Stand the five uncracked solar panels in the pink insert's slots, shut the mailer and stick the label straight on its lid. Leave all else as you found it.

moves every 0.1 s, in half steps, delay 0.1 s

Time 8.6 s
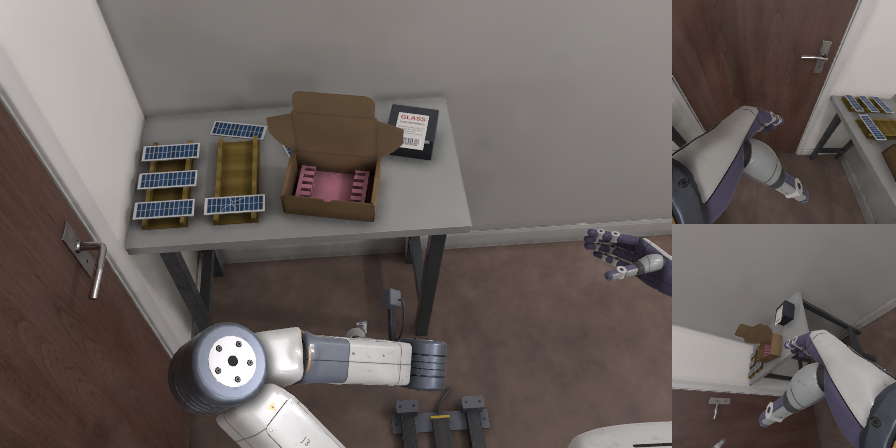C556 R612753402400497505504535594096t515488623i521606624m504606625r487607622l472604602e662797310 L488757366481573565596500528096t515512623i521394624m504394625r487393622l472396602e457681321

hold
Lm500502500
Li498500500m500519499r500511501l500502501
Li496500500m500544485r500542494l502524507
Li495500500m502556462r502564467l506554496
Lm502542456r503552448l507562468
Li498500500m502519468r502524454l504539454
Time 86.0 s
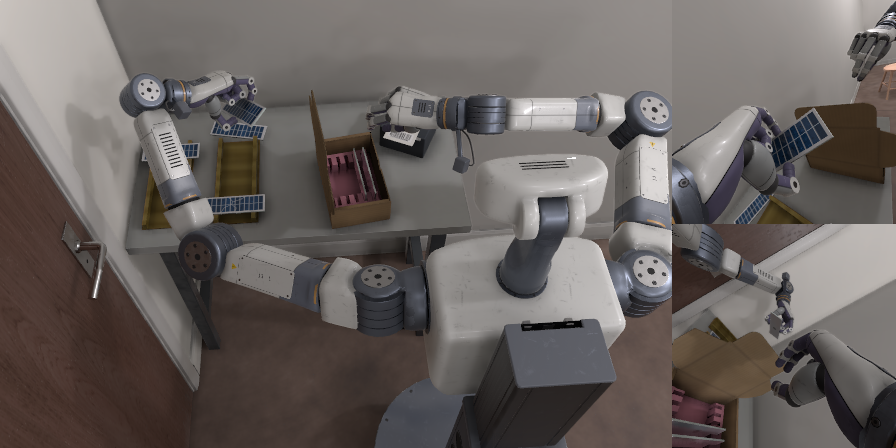C556 R514738474445572543419441495020t515530624i524564625m506564625r490540566l479539559e640736465 L444740486552585504439541432028t516482608i516424608m506455563r490457556l478458551e431756410

R512452489501508522500 L591452488517532483500
R506474496 L593464488517532483500
L594472491519532483500
L599482490520530486500
L601492491520530486500e525534530
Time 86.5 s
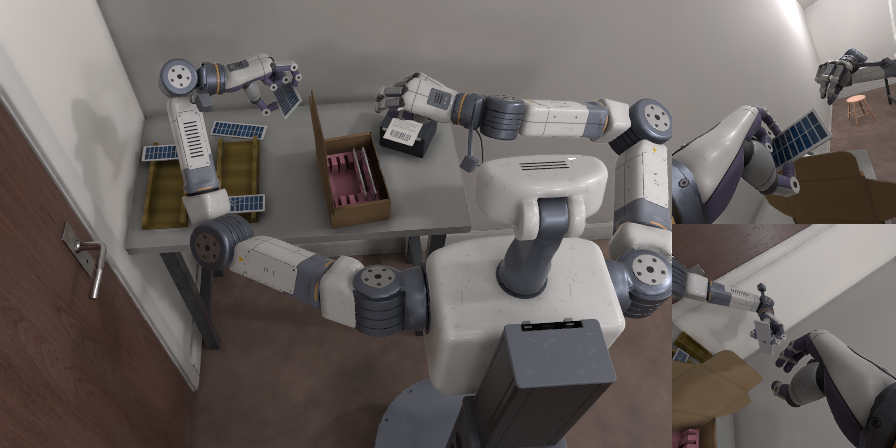C556 R516727471437562547429429499020t515530624i524564625m506564625r490540566l479539559e641740466 L472728483565576500430560463028t516482608i516424608m506455563r490457556l478458551e436762419

L602508494520530486500e528538529
L603522498522530486500e533542533
L601536502523528489500
L595546506522526491500
L574542507516520491500
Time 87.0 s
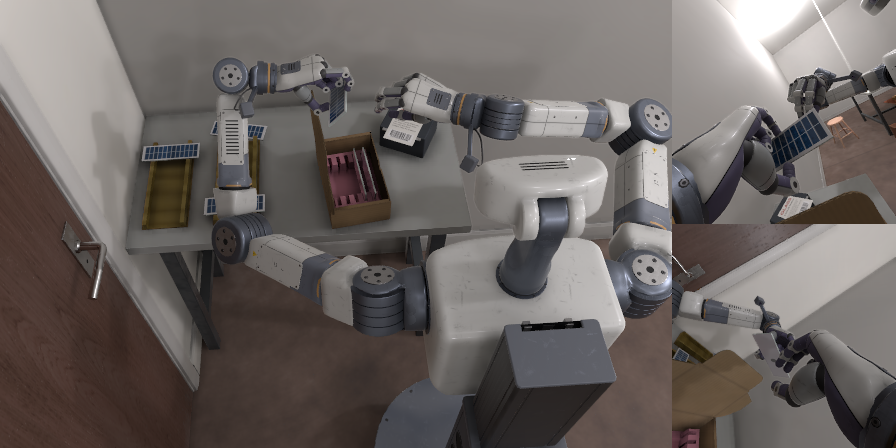C556 R516727471437562547429430499020t515530624i524564625m506564625r490540566l479539559e641740466 L498733482572569496431572494028t516482608i516424608m506455563r490457556l478458551e445773428

L553534506511514493500
L527520503508506496500
hold
L500500500500500500500
Lt502488496
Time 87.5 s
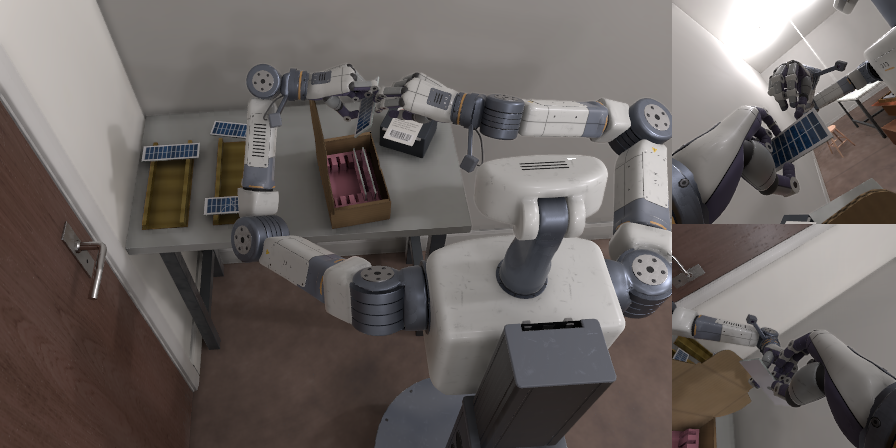C556 R516727471437562547429430499020t515530624i524564625m506564625r490540566l479539559e641740466 L508739483574567495434575506028t516482608i516424608m506455563r490457556l478458551e450777430

hold
hold
hold
L499498497
hold
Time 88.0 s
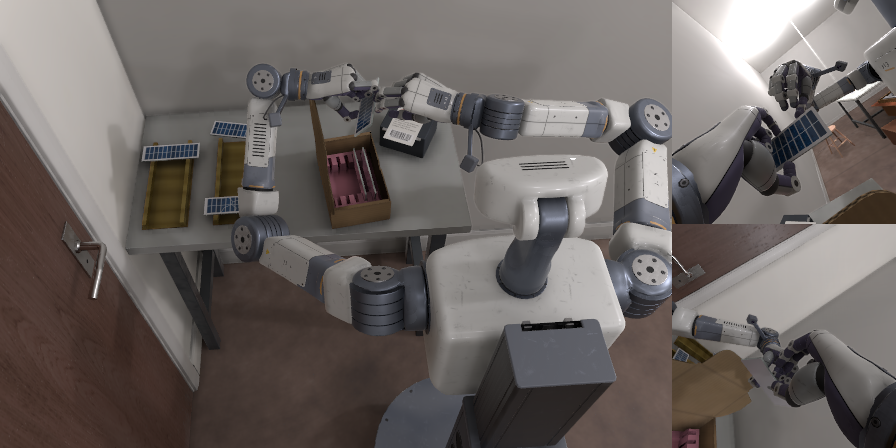C556 R516727471437562547429430499020t515530624i524564625m506564625r490540566l479539559e641740466 L508739483574567495433574505027t518481607i516423608m506455563r490457556l478458551e450777430

L501498498
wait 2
Lt499489497
R493502502497502501500t500502500m500499500e493500502
R482504504490508503500t501510498i500496499m500496499r500500498l500500499e475504506
R475508506486510504500t500504499i500499500m500499500r500500499l500500501e468506508
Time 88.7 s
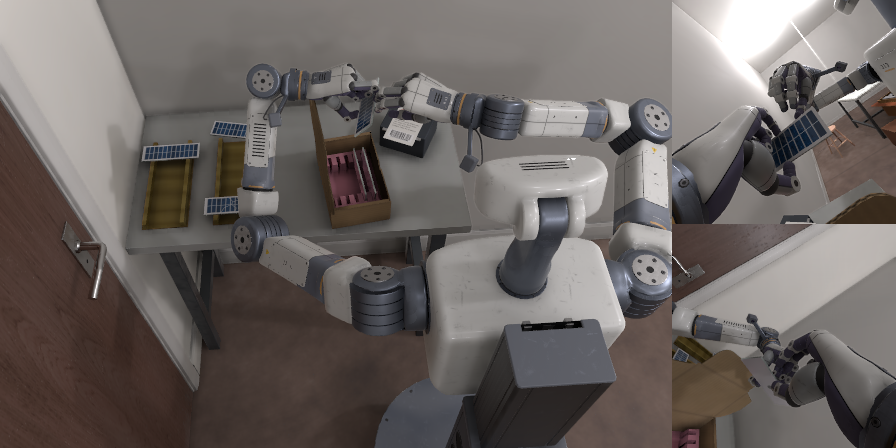C556 R516727472438562547430429501018t515531624i524564625m506564625r490540566l479539559e639740466 L508738483574567495433574505027t517481607i516423608m506455563r490457556l478458551e449777430

R474514508489508502500t501510497i499495499m500495498r500501498l500500499e466514507
R477518511t500498501i500501501m500501501r500500501l500500501e473518505
R480520510t500505499i500498499m500497499r500500499l500500499e482516504
R485518507t499498502i501498501m501498501r500500501l500500501e489510502
R490510503t499500502m501497501r500500501e493510502
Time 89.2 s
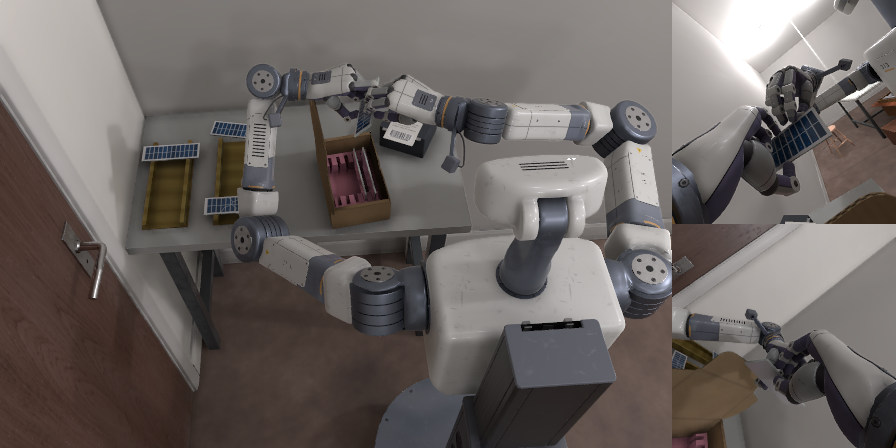C556 R510731474439565546431429509009t516537623i523561625m506561625r490540565l479539559e633743467 L508738483574567494433574505027t517481607i516423608m506455563r490457556l478458551e449777430

R497504501t500500502i500498501m500497501e496508501
R499500502t500503500i500495500m500496500e500500500
Rt500506500i500494500m500495500
Ri500494500m500495500
Rt500501500i500497500m500499500
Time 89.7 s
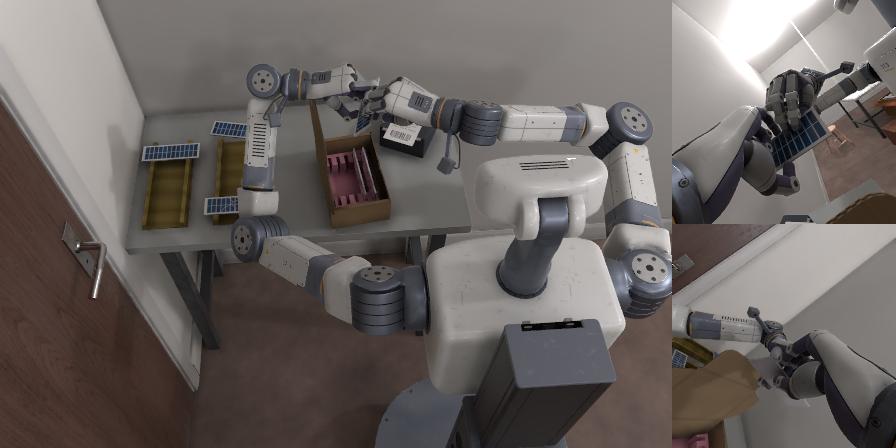C556 R509732474439565546431428508002t515539625i524556626m506555625r490540566l479539560e633744467 L508738483574567495433574505027t517481607i516423608m506455563r490457556l478458551e449777430

Rt501510496i499496498m499497498r500500499l500500499
Rt502519492i498492496m499493496r500500497l501500497
Rt503525489i497490495m499490494
Rt503523490i497489495r500500497
Ri497488495m499489494r500500497l501500497 Lt500492498i501509497
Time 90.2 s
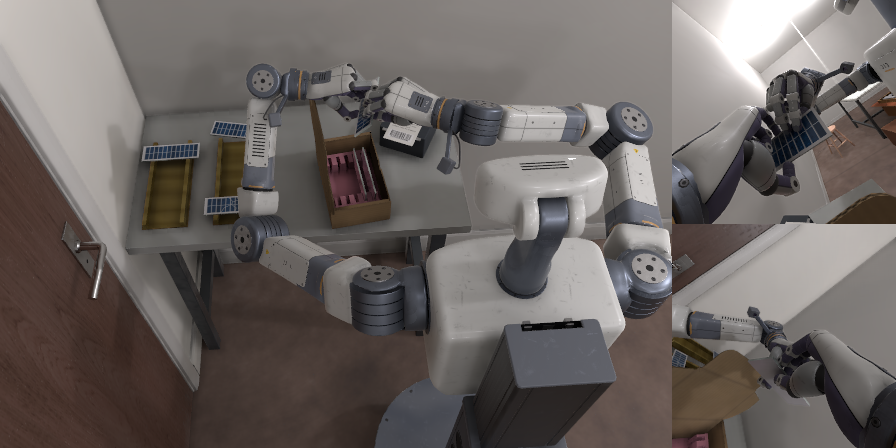C556 R509732474439565546431428509000t515541624i524555625m506554625r490540564l479539558e633744467 L508738483574567495434575505027t517481607i516423608m506455563r490457556l478458551e449777430

Rm499490495 Lt500497499i500503499
Rr500500497 Lt500501500i500499500
Rr500500497l500500498 Lt500503502i500497502
Lt499505505i499496506
Lt498506505i499496506m500501505r500502504l501502502
